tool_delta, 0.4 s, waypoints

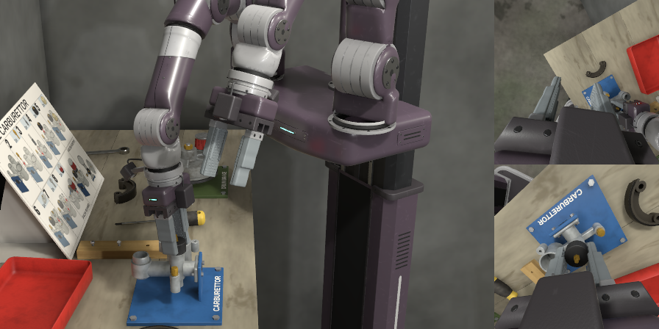R -130 646 1173, 11 99 -4, -40 1 -92, 35. L -34 430 997, -26 91 -32, -78 0 63, 49. Base. Camera 1583, 0 39 92, 100 0 0

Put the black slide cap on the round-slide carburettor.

R500499502494500553490 L500500500500500500500 B500500500
